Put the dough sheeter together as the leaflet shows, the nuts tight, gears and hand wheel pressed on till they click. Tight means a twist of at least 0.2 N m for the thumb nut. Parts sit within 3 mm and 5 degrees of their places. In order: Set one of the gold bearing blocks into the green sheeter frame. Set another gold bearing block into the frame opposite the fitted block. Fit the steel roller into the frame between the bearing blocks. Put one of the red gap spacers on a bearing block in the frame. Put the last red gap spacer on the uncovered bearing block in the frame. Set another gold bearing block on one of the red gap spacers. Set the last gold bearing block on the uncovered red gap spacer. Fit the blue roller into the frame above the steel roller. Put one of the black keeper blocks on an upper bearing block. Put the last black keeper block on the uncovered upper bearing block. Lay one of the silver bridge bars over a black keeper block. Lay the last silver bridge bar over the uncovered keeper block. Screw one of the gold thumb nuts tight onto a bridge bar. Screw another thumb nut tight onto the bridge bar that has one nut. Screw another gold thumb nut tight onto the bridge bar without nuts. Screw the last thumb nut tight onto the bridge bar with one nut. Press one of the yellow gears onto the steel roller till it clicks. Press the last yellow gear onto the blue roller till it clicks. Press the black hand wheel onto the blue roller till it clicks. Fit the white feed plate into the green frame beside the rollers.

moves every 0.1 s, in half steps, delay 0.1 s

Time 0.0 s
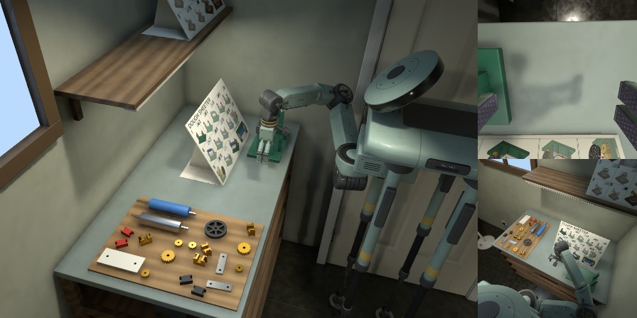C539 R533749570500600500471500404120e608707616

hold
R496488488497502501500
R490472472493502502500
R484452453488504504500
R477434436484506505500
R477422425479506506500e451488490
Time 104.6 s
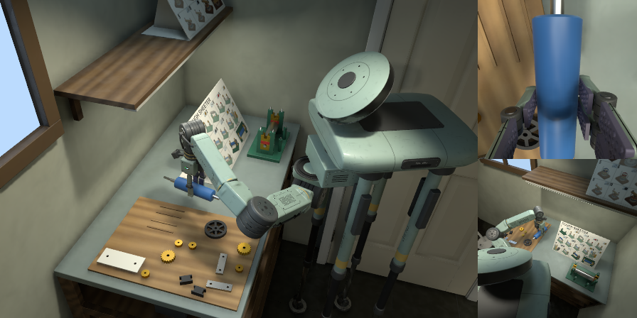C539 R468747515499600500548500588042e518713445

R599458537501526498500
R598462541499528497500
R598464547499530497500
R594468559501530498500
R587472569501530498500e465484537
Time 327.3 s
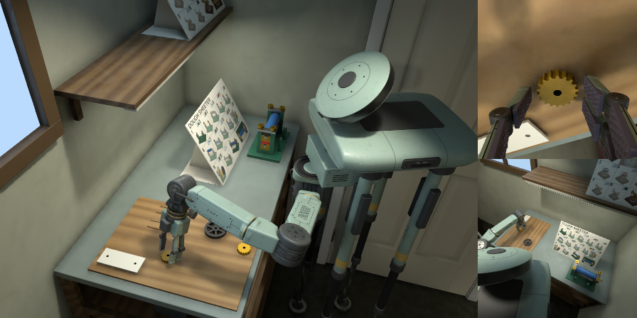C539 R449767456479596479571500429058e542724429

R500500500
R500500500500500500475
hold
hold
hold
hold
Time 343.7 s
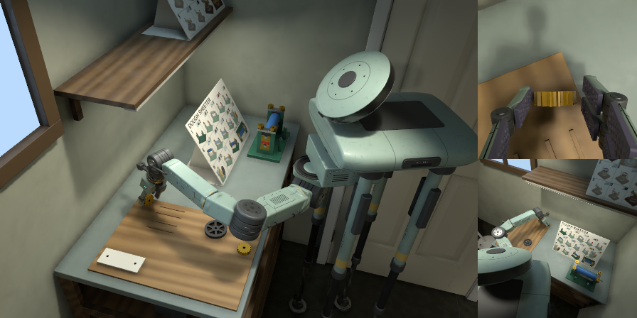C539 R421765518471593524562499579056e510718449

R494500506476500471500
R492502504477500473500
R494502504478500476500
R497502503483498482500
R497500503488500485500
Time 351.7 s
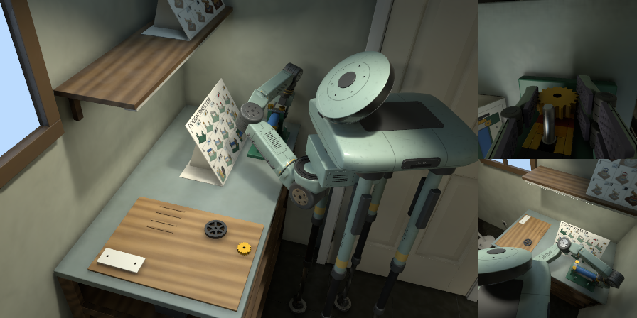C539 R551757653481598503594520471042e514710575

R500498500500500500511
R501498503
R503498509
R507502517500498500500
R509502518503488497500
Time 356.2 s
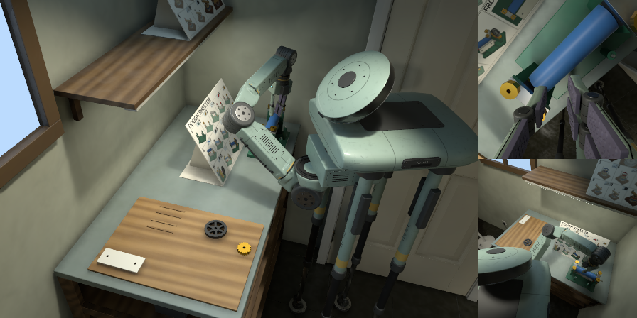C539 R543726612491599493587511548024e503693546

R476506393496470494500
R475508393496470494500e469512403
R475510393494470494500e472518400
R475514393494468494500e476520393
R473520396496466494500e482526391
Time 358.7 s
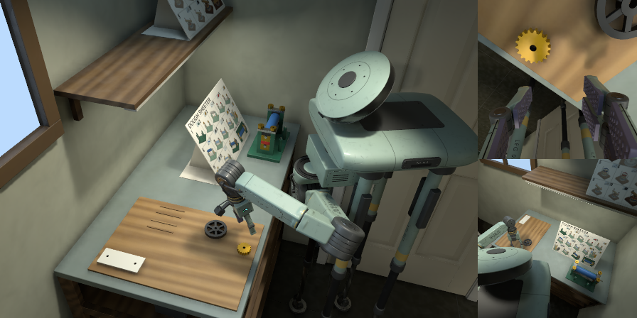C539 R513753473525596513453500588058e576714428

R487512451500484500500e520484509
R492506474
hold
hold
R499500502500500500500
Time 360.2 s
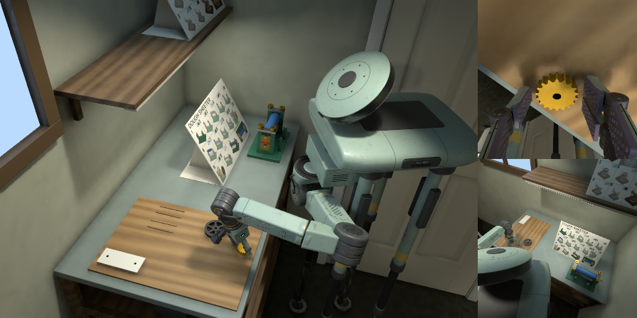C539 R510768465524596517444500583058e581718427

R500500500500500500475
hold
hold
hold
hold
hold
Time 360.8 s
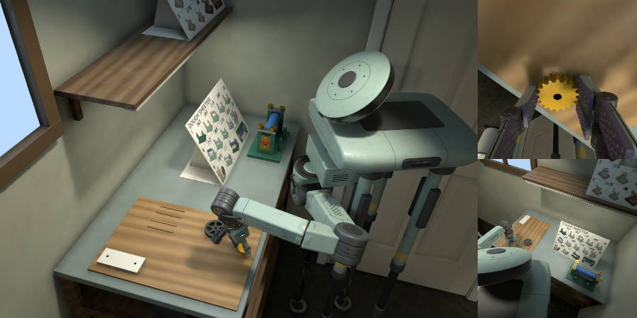C539 R510768465524596516444500583043e581718427

hold
hold
hold
hold
R490480505497500503500
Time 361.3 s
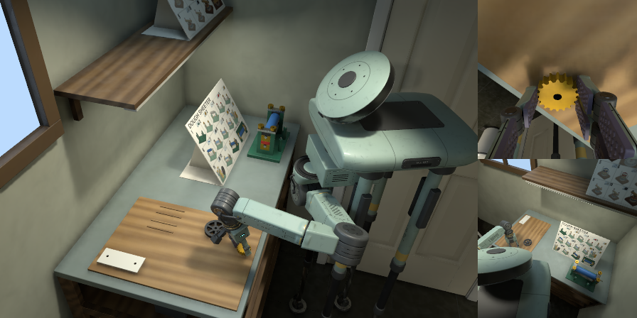C539 R510768465524596517444500583042e581718427

R478464510496500507500
R458460518491500516500
R444468523485502525500
R434476529480502529500
R426482532479502531500
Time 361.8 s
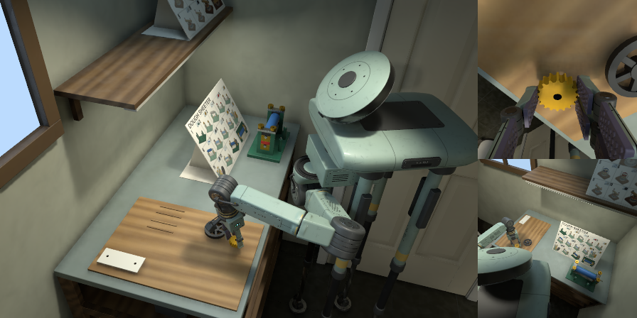C539 R502761468514599510445500583042e576713428

R422488533481502532500e448492504
R419492534481502532500e440510497
R417496536480502534500e432520496
R414498537480502534500e426516501
R417500536480502534500e434500510
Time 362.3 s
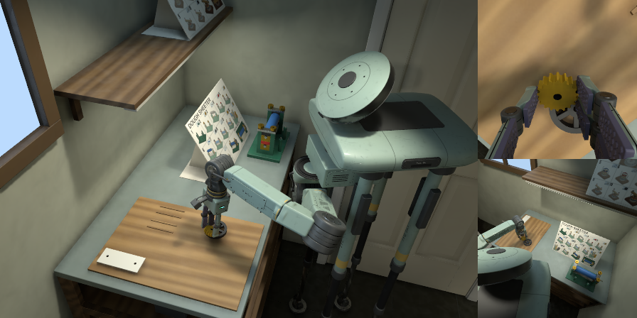C539 R481758477486599490446501584042e561711429

R416502537480502534500e430504513
R416504537480504534500e429514512
R417506536482504534500e431512517
R422506533482502534500e428518520
R423506536480502534500e427518522
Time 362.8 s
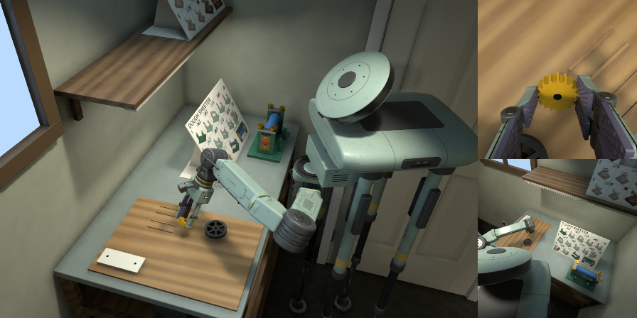C539 R458758486458587474448500585042e542712433

R423508536480502534500e431508530
R424508534480502534500
R424508534482502534500
R426510532483502532500
R426512532481504532500
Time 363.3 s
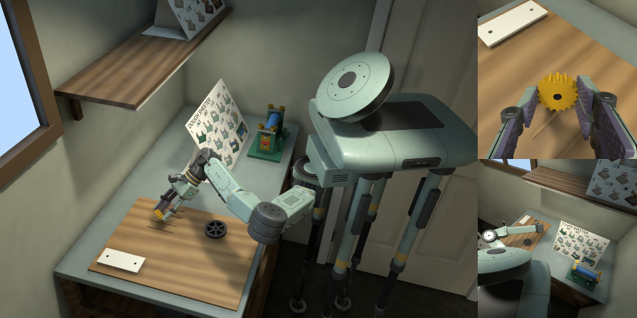C539 R438760495435565461449500586042e523714441

R426514532480504534500
R438512528484502528500
R451512522488502523500
R472518510
R489524501496500505500
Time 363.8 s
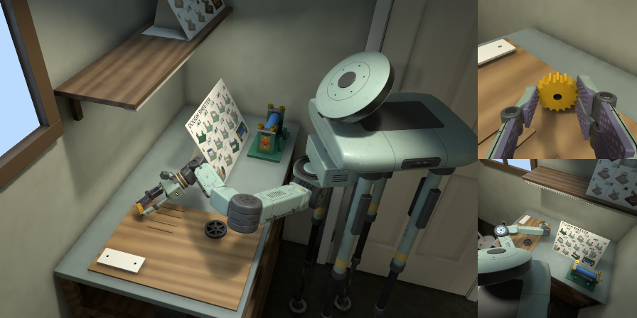C539 R420763503420540455451500587042e508716452

R499520497
R501514498500500500514
hold
hold
hold
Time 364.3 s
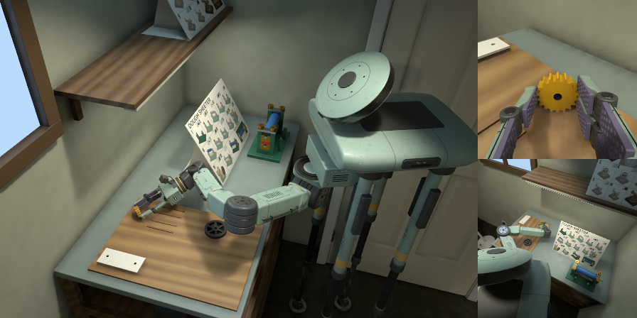C539 R419767503419537455451500587046e506719453

hold
hold
R500500500501500498500
R500500500504500493500
R498498499509500484500
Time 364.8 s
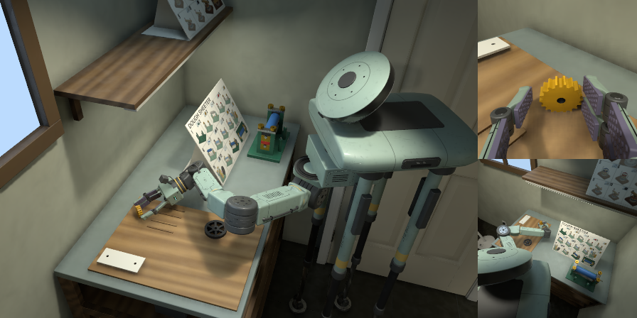C539 R419767503419538455451500587056e507719453

R498496499513500475500
R498496499516500470500
R496496499519500468500
R495496496520500466500
R495496496518500464500
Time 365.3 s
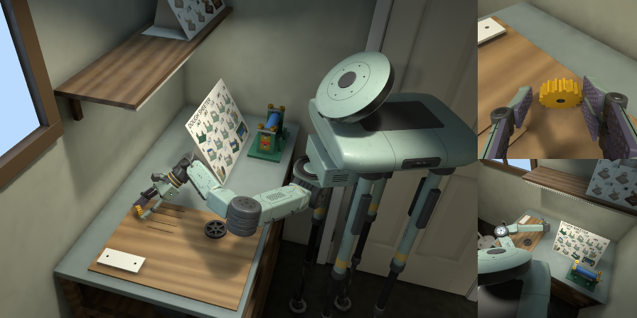C539 R418766503430560461451500587056e509719451

R494496498518500464500
R494496498520500466500
R495498496520500466500
R495500496518500466500
R492500497518500466500
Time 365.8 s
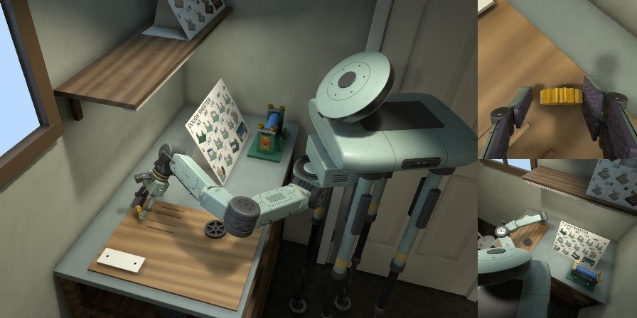C539 R417765502454585474451500587056e507720452

R492500497520500466500
R493500496519500468500
R491500495517500468500
R493502496515500469500
R495502496512500477500
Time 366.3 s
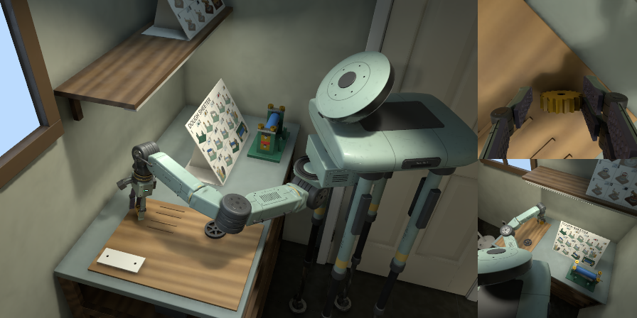C539 R415765501483598491451500587056e500723459

R497502497509498486500
R498500499504498493500
hold
hold
hold
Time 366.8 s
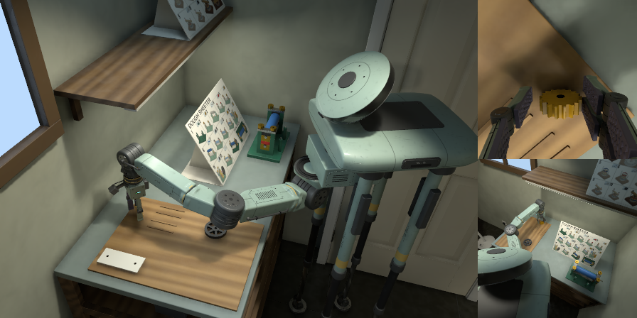C539 R414765500496600498451500587056e496725463

R499500502
R498500506500498500476
R498500506
hold
hold
hold
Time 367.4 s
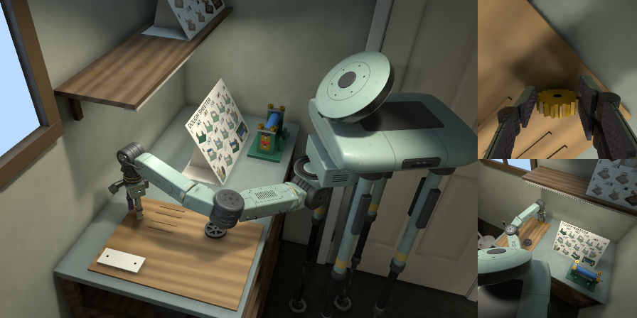C539 R414765501496600498450500586042e496724464

hold
hold
hold
hold
hold
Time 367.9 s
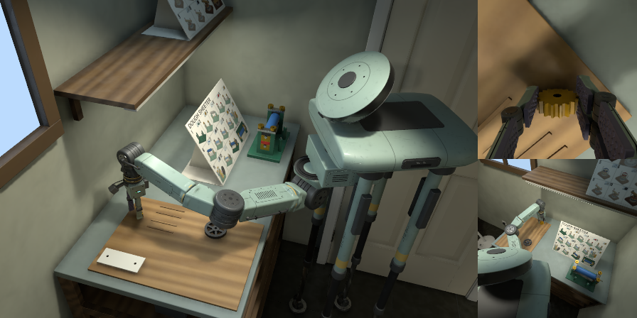C539 R414765501495600498450500586042e496724464

R504482506
R510462514
R528452537498506499500
R547454556498512499500
R565460566500522500500
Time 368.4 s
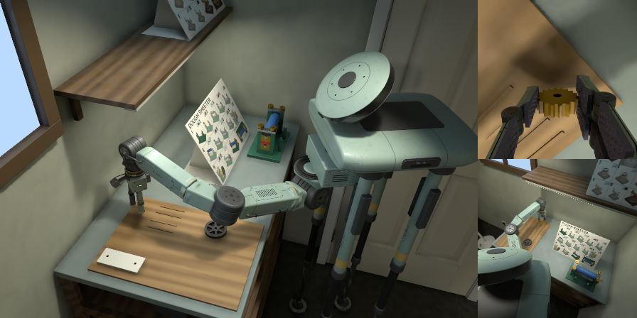C539 R417759505495600497451500587041e496721465

R575464565502528501500
R585466560501530498500
R591466556501530498500
R594464548501530498500
R596462542501528498500
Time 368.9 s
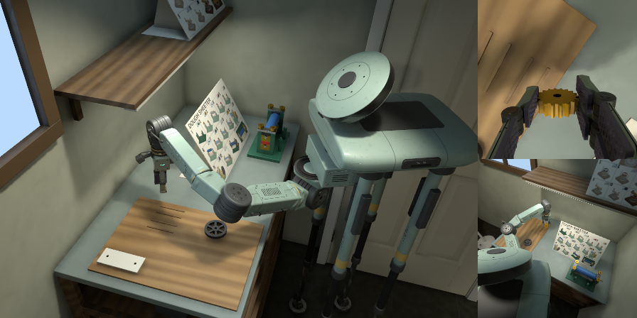C539 R437749522494600498473500596041e501715461

R596460540501528498500
R597458538499528497500
R597458538499528496500e508484501
R596458542501528498500e503486505
R591462549501530498500
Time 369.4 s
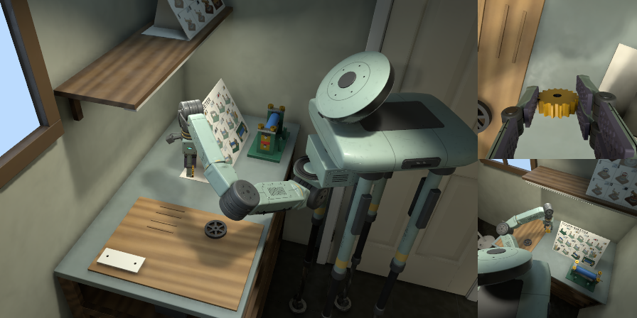C539 R462739533494600499499501600041e505710459

R588468559499532497500
R579480573499534497500
R569490584498536499500
R557500595500536500500
R549504601500538500500
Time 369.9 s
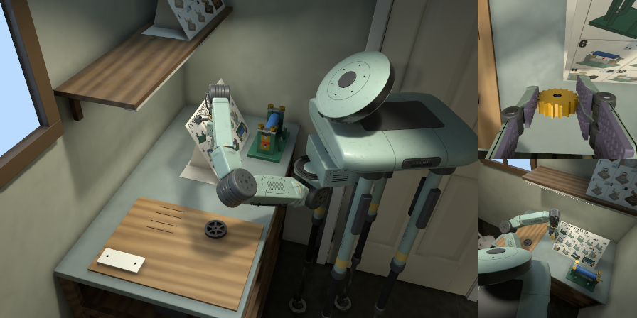C539 R484732550494600499529502596041e502704468

R544508603500538500500
R540508602500536500500e467492592
R541506604499536502500e471494600
R541506604499538502500
R542502601499538504500
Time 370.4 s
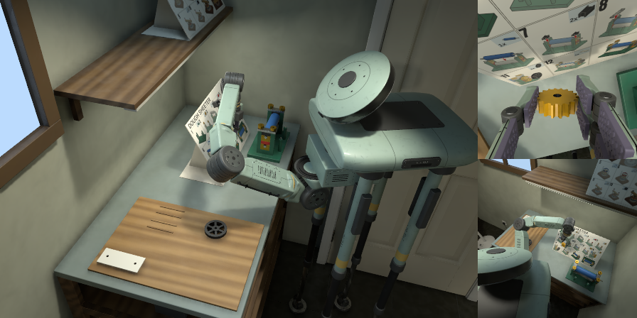C539 R496733578493600500559504581041e493700492

R546498597499538504500
R553496594501538504500
R560494587500538506500e506496597
R568488580500536506500e504514602
R577482574500536506500e513510601
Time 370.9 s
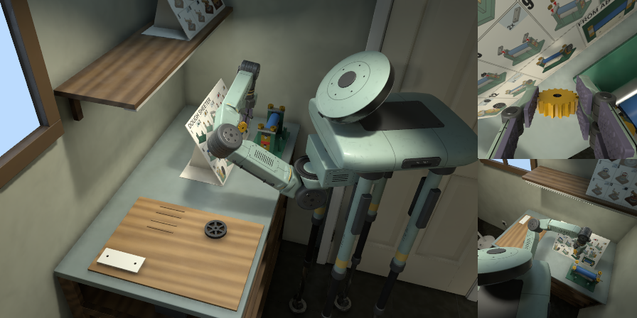C539 R509733603490599501583508555041e492697519

R584478570500534506500e529494592
R586474564500532506500e540480583
R587470563500532506500e548478579
R584470564502532507500e553480576
R583472568502532507500e558484578
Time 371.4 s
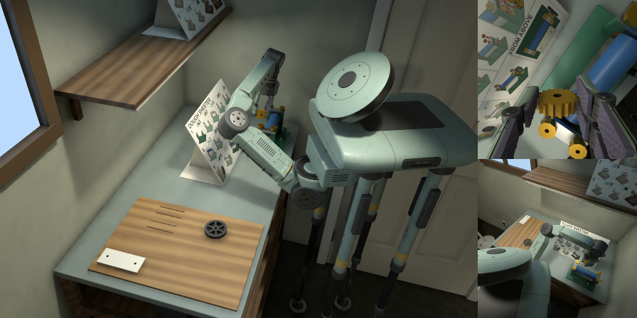C539 R530727622484599503595514527041e500696544

R582476571501532509500e560490579
R579490573503532509500e561496575
R577506572503532509500e560504568
R571530566504530508500
R563552559504528508500
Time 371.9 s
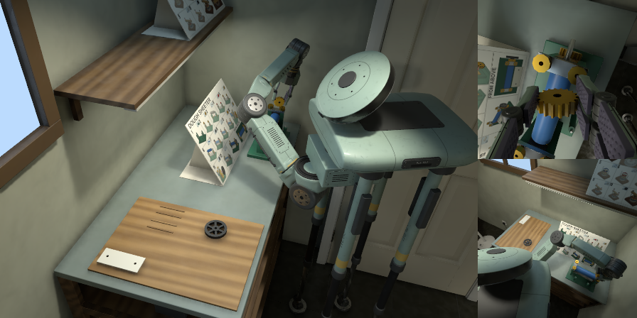C539 R552723641478597510598522498041e517693565

R552572553506528508500
R542584545504524506500
R515584539505518504500
R494566530503514503500
R466552527503510503500
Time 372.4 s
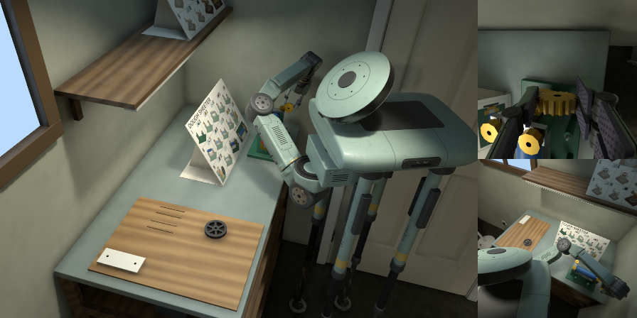C539 R565740655474595518593529477041e523701576

R444544528
R444530522
R455520515
R477508507500502500500
hold
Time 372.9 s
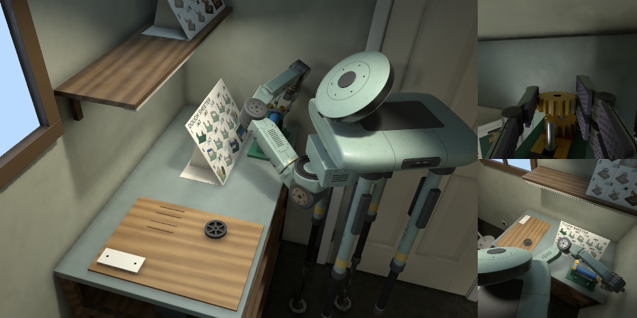C539 R553750661474594520591531473041e517706576

hold
hold
hold
R503488497496498501500
R506476496492496499500
R507474492492496499500
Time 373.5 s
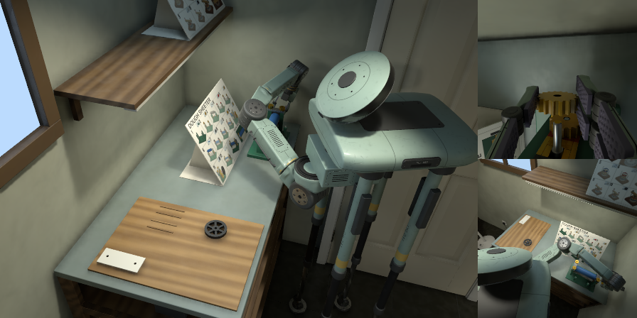C539 R553749661474595518591530472041e519706576

R503482491494498500500
R499490489
R497496489
R494500485
R493500483
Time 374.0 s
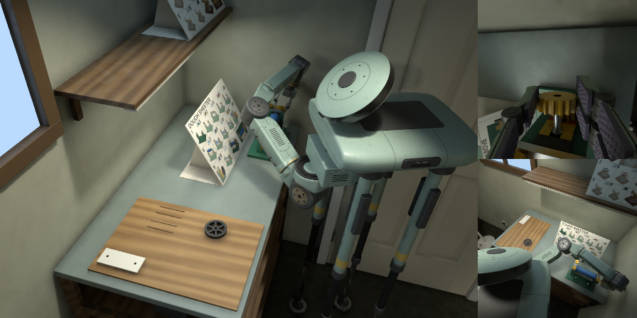C539 R553746658474596515592529472041e518704575

R494498479
R494498479
hold
R495498490497498501500
hold
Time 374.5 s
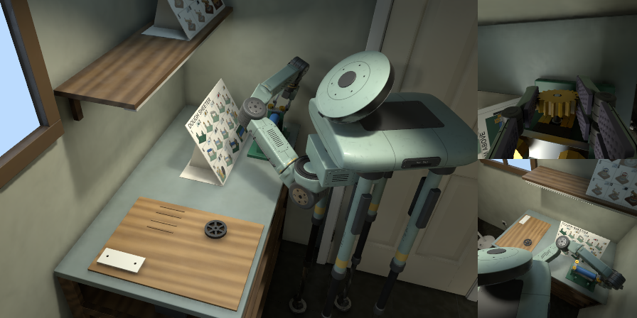C539 R552746654474595515592529472042e516704573

hold
R503498499500500500511
R504498501
R505500510
R506502519499498502500
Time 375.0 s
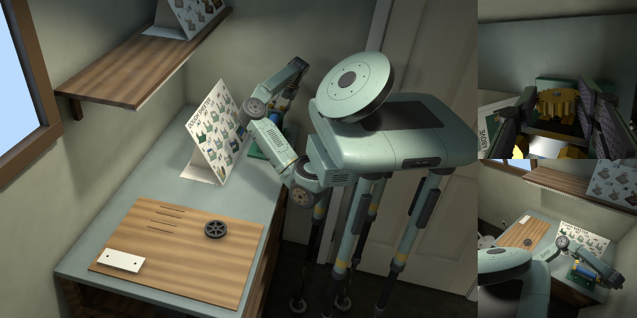C539 R552745654474595515592529473049e516703573

R511502518502488507500
R515502513504478512500
R514504509506474515500
R513504506506474513467
R504500506508478509500
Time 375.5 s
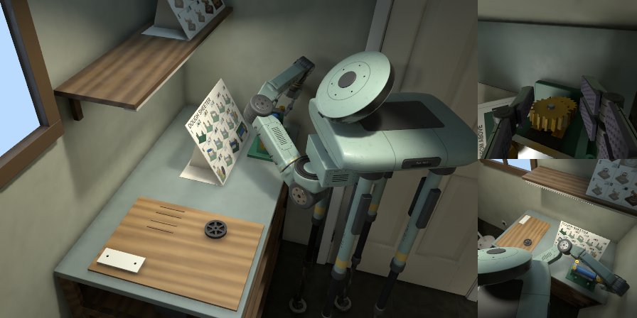C539 R555746658465593512592536486053e523702578

R497498503508482503500
R492496504505484497500
R492498504505484497500
R493498502505484497500
R494498500505484497500
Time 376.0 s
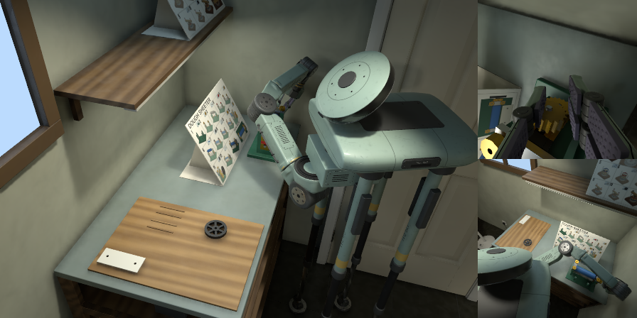C539 R554746659461591512592539505021e526702579

R492498491500488500500
R493498483497494501500
R494500481496498501500
R494500481496498501500
R492502479495498503500
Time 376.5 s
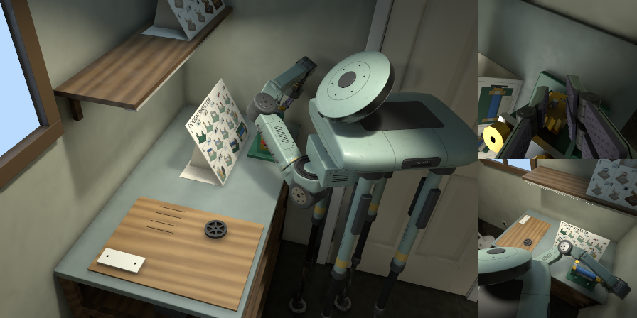C539 R552746656460591508591539513020e525701578

R494500481495498503500
R493502483
hold
hold
R494502481
